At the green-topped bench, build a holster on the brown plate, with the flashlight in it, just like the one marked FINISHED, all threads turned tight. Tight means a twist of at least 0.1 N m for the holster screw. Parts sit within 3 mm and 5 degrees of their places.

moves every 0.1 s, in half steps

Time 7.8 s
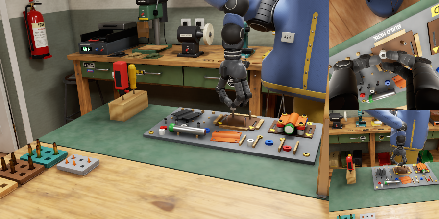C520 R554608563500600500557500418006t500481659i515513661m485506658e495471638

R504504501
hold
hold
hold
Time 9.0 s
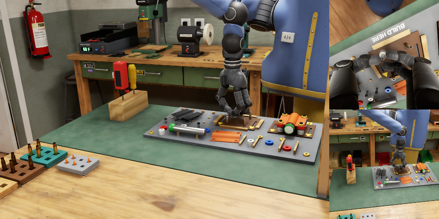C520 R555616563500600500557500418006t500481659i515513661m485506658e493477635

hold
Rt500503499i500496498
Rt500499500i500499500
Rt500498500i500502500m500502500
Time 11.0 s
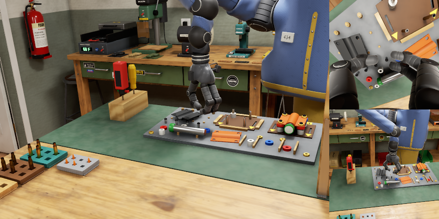C520 R523608551501600500548500413028t500474659i515524660m485524660e491474644

R405498461499510502500e493516496
R403496461499510502500e494516492
R403496461499510502500e496516486
R408500465499508504500e498518480
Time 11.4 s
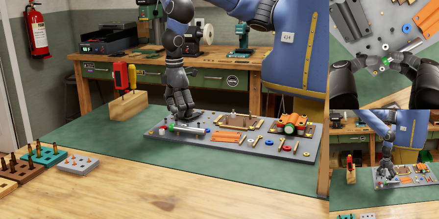C520 R501608542501600500542500409028t500474659i515524660m485524660e490477643

R418504468499506504500e497520476
R435510473499506502500e497520476
R460516481
R480516490
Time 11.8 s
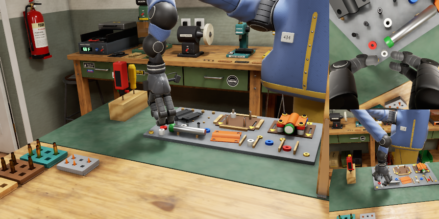C520 R488611537501600501539500408028t500474659i515524660m485524660e490481639

hold
hold
hold
hold
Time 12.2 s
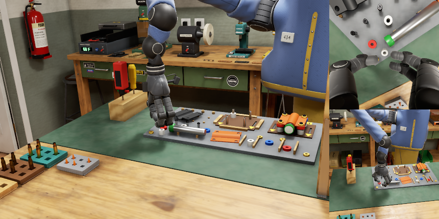C520 R488611537501600500539500408028t500474659i515524660m485524660e490481638

R503518497
R504536495501500503500
R503538497
R503526499
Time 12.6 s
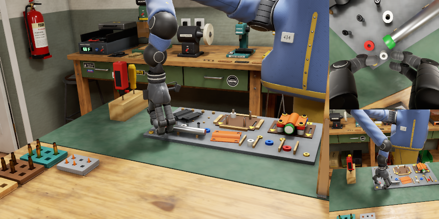C520 R488619536500600501539501408028t500474659i515524660m485524660e489485636

R504512501
hold
hold
hold
Rt500505500i500496500m500496501
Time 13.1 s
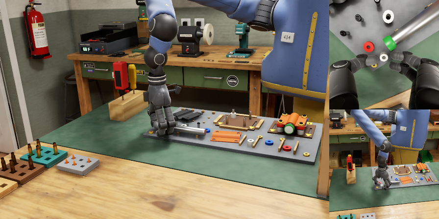C520 R488620536500600501539501408028t500474659i515524660m485524660e488486636

Ri500495500
Rt500505500i500495500m500495500
Rt500503500i500495500m500495500
Rt500503500i500495500m500495500
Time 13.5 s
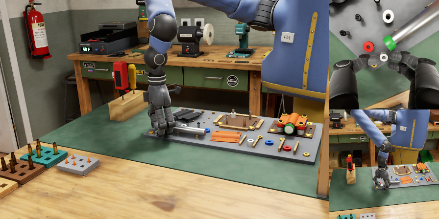C520 R488620536500600501539501408017t500480659i515519660m485519660e488486635

Rt500503500i500495500m500495500
Rt500503500i500495500m500495500
Rt500499500i500499500m500495500
Rm500495500
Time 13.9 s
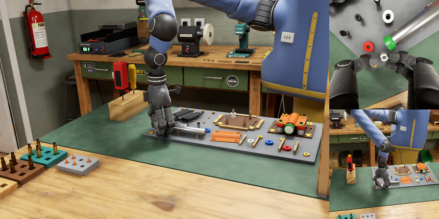C520 R488619536500600501539501408010t500481659i515515661m485513660e488486636

Ri500500499m500495499
Rt500501499i500499499m500500499
Rt500503499i500497499m500500499
Rt500505498i500496498m500499499
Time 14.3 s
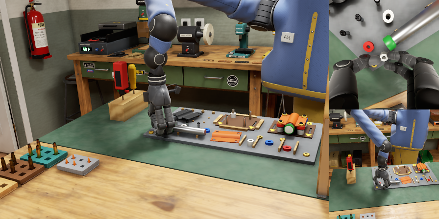C520 R488620536500600501539501408009t500481658i515515660m485510659e488486635

Rt500505498i500495498m500497499
R502494501
R502478501t500505498i500494498
R504458499e507480504
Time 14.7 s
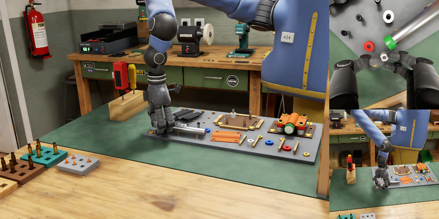C520 R488619536500600501539501408007t500482658i515516661m485508659e489486636

R516440503t500505498i500493497m500499500e512468510
R531436508e512466514
R560456515e508476513
R588484520500498500500e503488509
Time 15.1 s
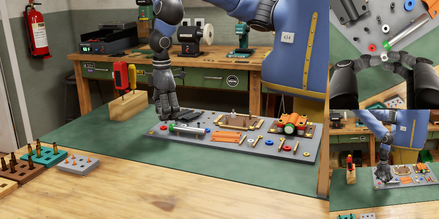C520 R495607538499600500539500408006t500482659i515516661m485507659e491478640

R600498523e501494504
R602500524501496498500e502496501
R603498525e503498497
R603498525501498498500e504498495
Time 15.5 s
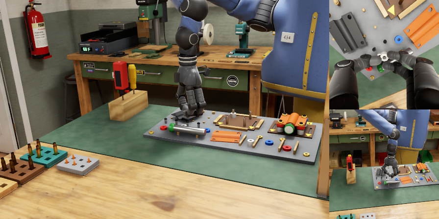C520 R517607544499600500541500409006t500482659i515516661m485507659e492475640

R602496524501496498500e504498489
R602498524e505498485
R602498524501498498500e508496482
R603498525501496498500e511496478
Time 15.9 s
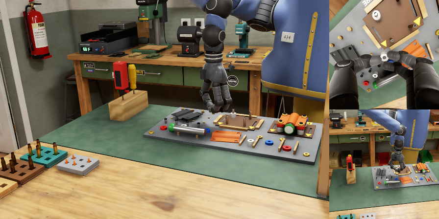C520 R536607549499600500542500409006t500482659i515516661m485507659e494473637

R603496525e512496475
R599498525501498498500e514498471
R591498523e514498469
R582500520501498498500e514500469
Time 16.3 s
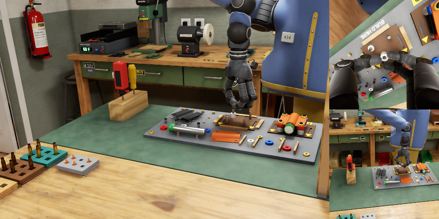C520 R560606555499600500544500410006t500482659i515516661m485507659e499471630

R559506513
R536512507
R518508504
hold
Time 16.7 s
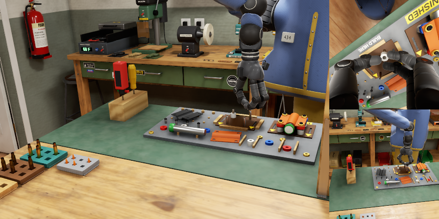C520 R568608557500600500545500411006t500482659i515516661m485507659e500472625

hold
hold
R502506501501498498500
R502512501
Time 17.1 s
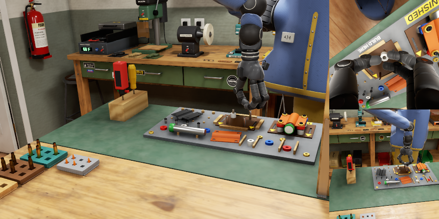C520 R569609557500600500545500411006t500482659i515516661m485507659e500473625

R503512499
R503510499
hold
hold
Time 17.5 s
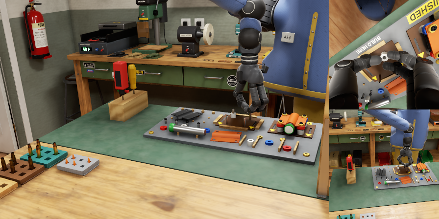C520 R568612557501600500546500411006t500482659i515516661m485507659e499475624

hold
R502510501
R502520501
R503524499502500501500
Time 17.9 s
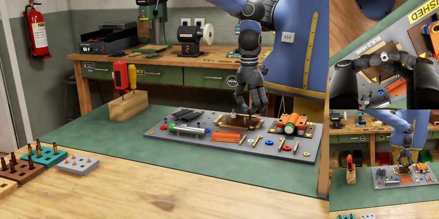C520 R568614557501600500546500411006t500483659i515516661m485507659e499477623

R504522499e500512487
R504518501
R502510501
R502504501i500492496m500499500
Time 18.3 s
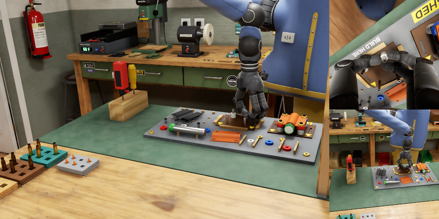C520 R568618557501600501546501411006t500483659i515516661m485507659e499479620

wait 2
Rt500502499i500496498
Rt500501500i500499500m500501500
Rt500498500i500502500m500502500
Rt500497500i500503500m500504500
Rt500495500i500504500m500505500
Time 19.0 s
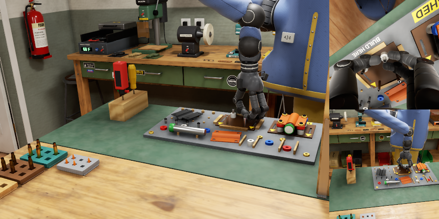C520 R568618557501600501546500411009t500481659i515517661m485508658e499479620

Rt500492500i500508500m500513501
Rt500494500i500506499m500514501
Rt500497500
Rm500506501
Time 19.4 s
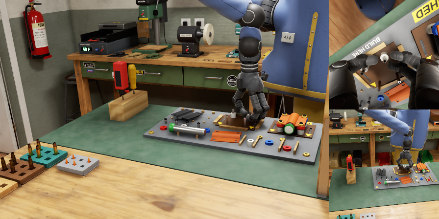C520 R568619557501600501546500411026t500474659i515524660m485521659e499479620

hold
hold
Rm500501500
R503486499500498500500
R503466499499496502500
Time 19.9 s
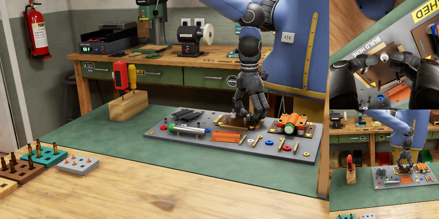C520 R568618557501600501546500411027t500474659i515524660m485524660e499478621

R500458481499482502500
R498462453497458503500e519472492
R495472436497440503500e526476479
R494484433497434503500e523486474
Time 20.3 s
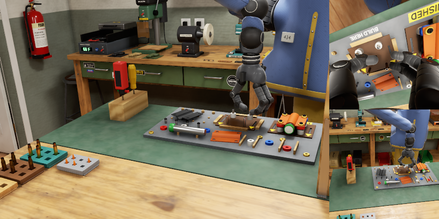C520 R567610548499600499569500428028t500474659i515524660m485524660e503472619

R492494439495434503500e517494478
R493498443495434503500e514496481
R494498446493434502500e512498483
R494498448493434502500
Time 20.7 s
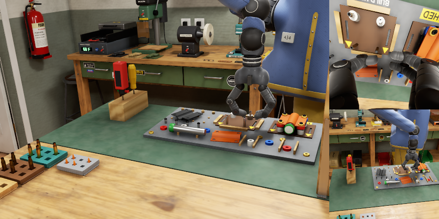C520 R565610537499600496594500465028t500474659i515524660m485524660e507470614

R494498448493432502500
R494498446494434500500e508502488
R495498444494434500500e508500488
R493498443494432500500e507504485
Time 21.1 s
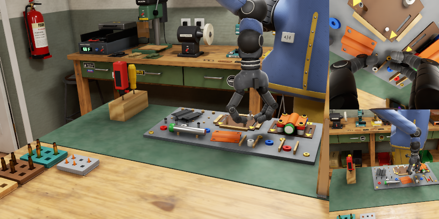C520 R563609523503600492598499522028t500474659i515524660m485524660e510470611

R492498439494434498500e509506480
R492498434494438498500e514506475
R494502441494448498500e515508473
R496506455496464499500
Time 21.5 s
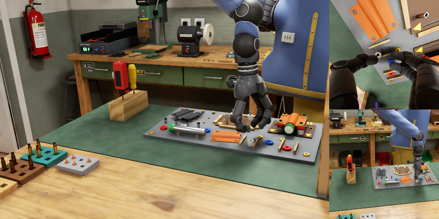C520 R561610509509599491577499564028t500474659i515524660m485524660e514470605

R498506472496480499500
R501504490498492499500
hold
hold
